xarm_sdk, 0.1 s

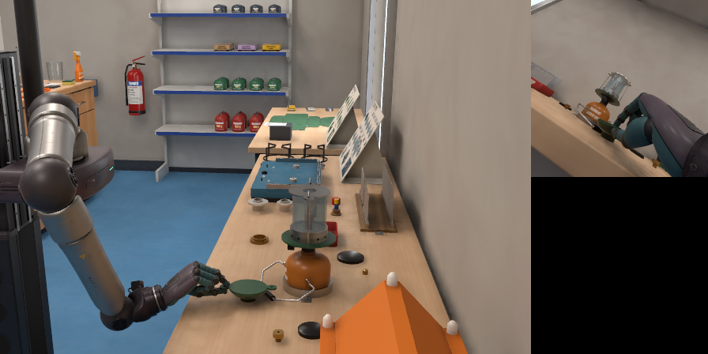R 472 -107 34, 87 31 -38, 35 13 93, 0, tips 15 39 124, 17 54 125, 6 44 70, -10 40 62, -21 39 56. Base. Camera 679 -1325 632, -9 96 -27, 100 9 0
arm.set_servo_cartesian([471.6, -106.7, 34.1, 112.1, 0.2, 109.6])
arm.set_gripper_position(0)
arm.move_thumb(15.3, 38.8, 123.9)
arm.move_index(17.3, 54.1, 125.2)
arm.move_middle(6.3, 43.8, 70.2)
arm.move_ring(-9.8, 40.3, 62.2)
arm.move_little(-20.7, 39.3, 56.2)
base.move(0.0, 0.0, 0.0)

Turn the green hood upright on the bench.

arm.set_servo_cartesian([467.6, -109.8, 41.5, 112.0, -0.4, 109.1])
arm.move_thumb(16.1, 49.2, 120.5)
arm.move_index(18.8, 42.4, 120.7)
arm.move_middle(6.3, 43.8, 67.2)
arm.move_ring(-9.8, 40.3, 59.2)
arm.move_little(-20.2, 40.0, 54.8)
